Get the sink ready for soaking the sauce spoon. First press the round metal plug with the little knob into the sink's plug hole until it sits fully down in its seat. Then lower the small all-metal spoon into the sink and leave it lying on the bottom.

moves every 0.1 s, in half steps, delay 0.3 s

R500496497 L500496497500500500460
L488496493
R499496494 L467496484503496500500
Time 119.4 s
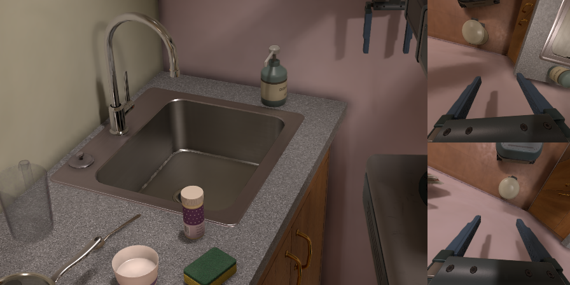C532 R675659556499600500400499507080e675596530 L595659597500600500400500508080e592596572

R498496493501500498500 L440496472503492500500
R499496492 L415496462504490501500
R499496489 L399496457504490501500
R499496489 L397496456506490499500
R499496489 L399496457506488499500
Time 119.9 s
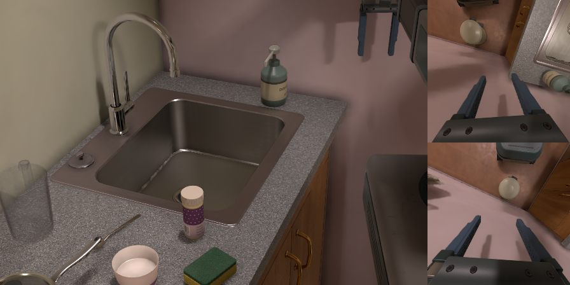C532 R675659555500600500400500507080e674596530 L586659594500600501400500504050e587596569

R500496490 L399496457504488501500
R500496490 L396496457504488501500
R500496490 L395496459504488501500
R499496489 L396496460506488502500
R500496487 L396496460506488502500
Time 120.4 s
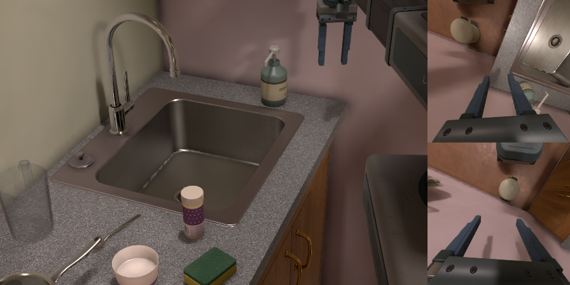C532 R675659553500600500400500507080e674596527 L559659583500600505400500494040e564596555

R500496487 L396496460506488502500
R500496490 L396496460506486502500
R500498490 L396496463506486502500
R499498489 L396494463506486502500
R499498489 L395494464506486502500
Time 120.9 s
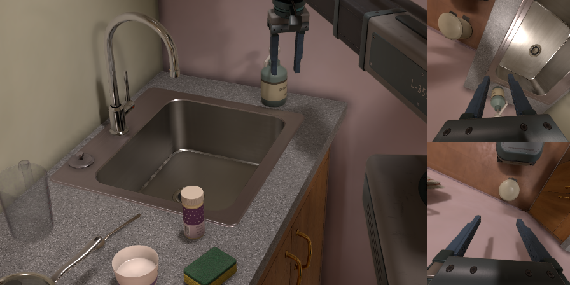C532 R675659550500600500400500507080e674596525 L531659573498599510401500483040e542596543

R500498490 L395494464506486502500
R500498490 L394494466506486502500
R500498490 L393494467506484502500
R499498489 L394494469505484504500
R500498487 L393494470506484505500
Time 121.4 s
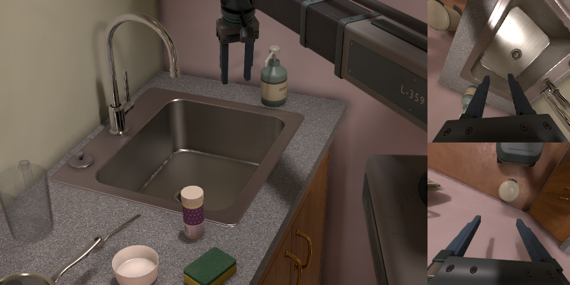C532 R675659548500600500400500507080e674596523 L504658564496599515405501470040e520596532

R502498488 L392492472506484505500
R502498488 L390492473507482503500
R500498490 L391492476507482503500
R499498489 L390492478506482505500
R499498489 L390492481506480505500
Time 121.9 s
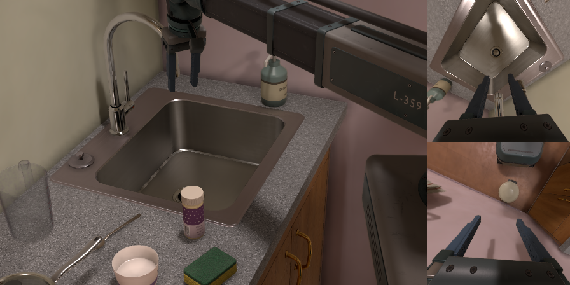C532 R674659546500600500400500507080e673596520 L475657556491598520410500457040e498596524

R502498488 L390490483508478506500
R502498488 L390490486508478506500
R502498488 L389488491508478506500
R500498490 L392488497508476509500
R500498490 L395488503508476509500
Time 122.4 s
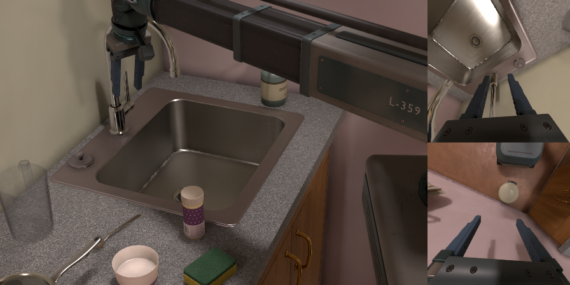C532 R674659543500600500400500507080e673596518 L446656552483596524419500441040e476596519

R502498491 L411488505507478508500
R501498493 L434490506505484507500
R502498494 L461492504503490505500
L484494500
hold
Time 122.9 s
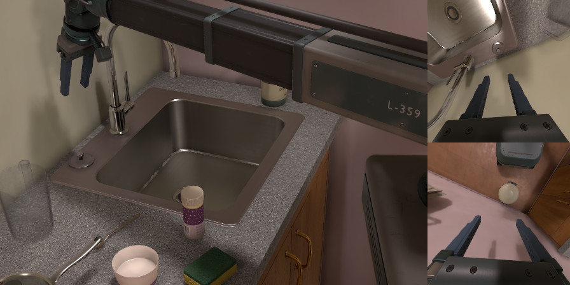C532 R674659541500600500400500507080e673596516 L419654552472593525433500426040e456596519

R501498498
hold
hold
hold
R504498495
hold
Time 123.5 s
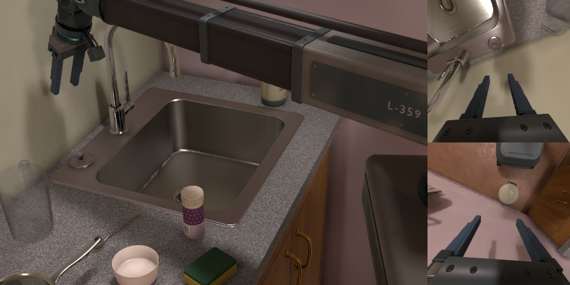C532 R674659541500600500400500507080e673596515 L416654553470592525435500424040e453596520

hold
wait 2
R501506498e499508502 L503504497e500508500
R501518498e499520502 L503516497e500520500
R501532498e499534502 L501530498e498534499
R501542498e499542502 L501540498e496542502
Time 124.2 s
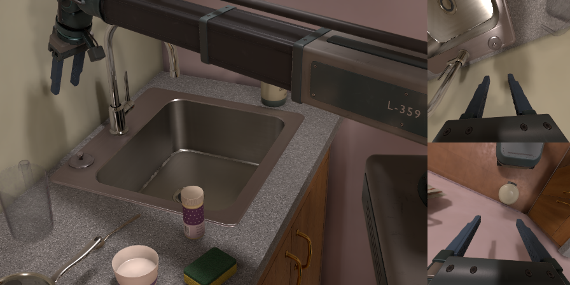C532 R674659541500600500400500507080e673596515 L416654553470592525435500424040e453596520

R501552498e499546502 L501552498e493546505
R503558497e499546502 L501556498e492546507
R503556497e500546500 L501552498e495546503
R503556497e499546502 L503552497e497546500
R501558498e499546502 L503552497e497546500
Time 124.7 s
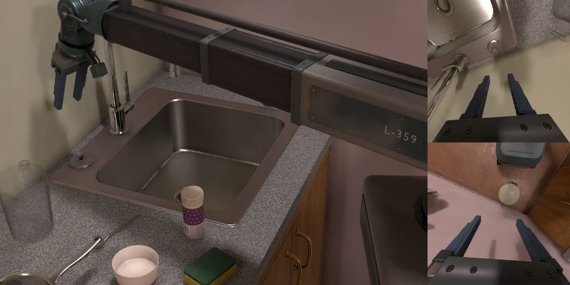C532 R674669541500600500400500507080e673605515 L416664553471592525435500424040e453605520

R501556498e499546502 L501552498e497546500
R501556498e499546502 L501552498e497546500
R501556498e499546502 L503550497e500546500
R501556498e499546502 L503552497e500546500
R503556497e499546502 L501552498e497546500
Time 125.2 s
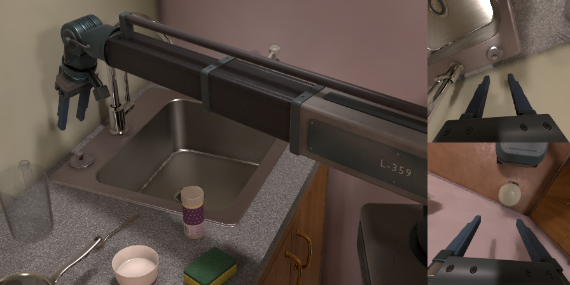C532 R674681541500600500400500507080e673617515 L416677553471593524435500424040e452617521

R503556497e500546500 L501550498e497546500
R501548498e499546502 L501544498e503546497
R501536498e499538502 L501532498e505538494
R501518498e499520502 L501514498e503520497
hold
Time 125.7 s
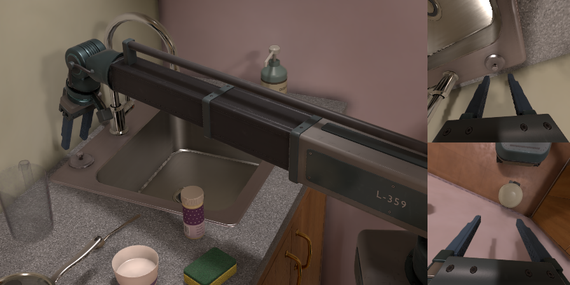C532 R674694541500600500400500507080e673630515 L416689553471593525435500424040e452630521

hold
hold
hold
L506496505
L511496512501498498500
L510496510
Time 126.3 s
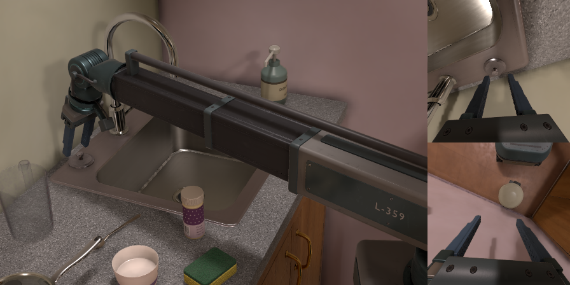C532 R674698541500600500400500507080e673635515 L416693553470592525435500424040e453635520

L504496501500500500500
hold
hold
L501496498
hold
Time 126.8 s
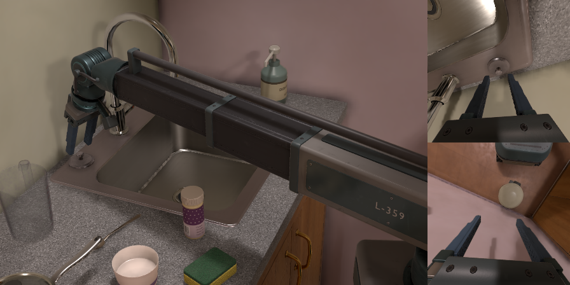C532 R674698541500600500400500507080e673635515 L417693555470592525435500424040e454635522

R501502498 L501500498
R501514498e499516502 L501512498e500516500
R501526498e499528502 L501524498e500528500
R501528498e499530502 L501526498e500530500
R501518498e499520502 L501516498e500520500
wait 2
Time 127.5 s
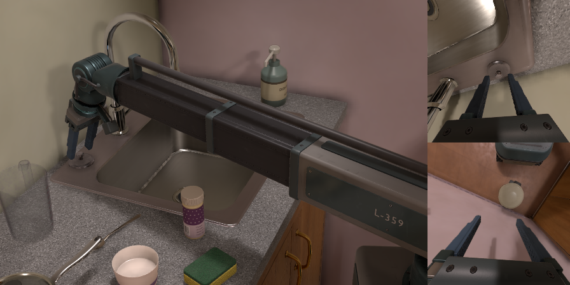C532 R674702541500600500400500507080e673638515 L417697555470592525435500424040e454638522

L501494498500500500460
hold
hold
hold
hold
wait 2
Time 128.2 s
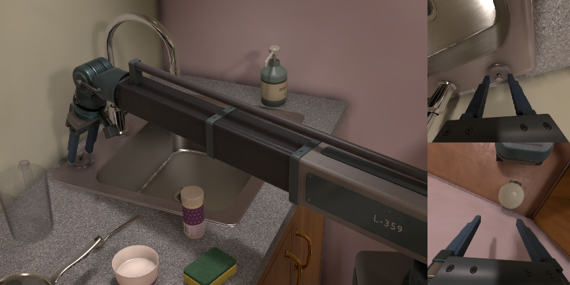C532 R674703541500600500400500507080e673640515 L417699555470592525435500424033e454640522

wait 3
R503492497 L503490497
R503482497e499484502 L503480497e501484498
R501474498e499476502 L501472498e500476500
R501478498e499480502 L501476498e500480500
L501486498
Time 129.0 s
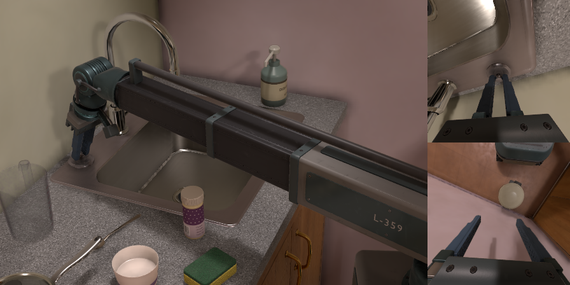C532 R674703541500600500400500507080e673640515 L417698555471592525435500424017e454640522

hold
hold
L522494495500502500500
L546494491500506500500
L574494491500510500500
L595494494500512500500
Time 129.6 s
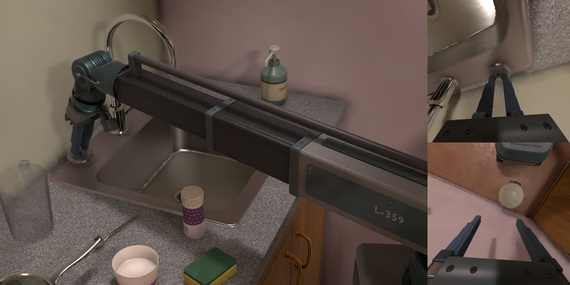C532 R674699541500600500400500507080e673637515 L417695555471592525435500424017e454637522

L605494500500512500500
L605496507500512500500
L603496516500514500500
L601496525500514500500
L597496532501514498500
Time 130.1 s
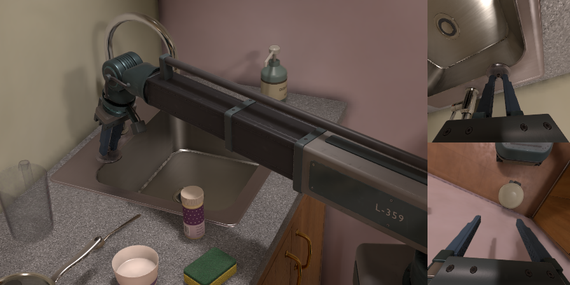C532 R674699541500600500400500507080e673637515 L436695554472592528429500429017e471637518

L594496540501512498500
L586496546500512500500
L579496548500512500500
L561496542500510500500
L542496531501506498500
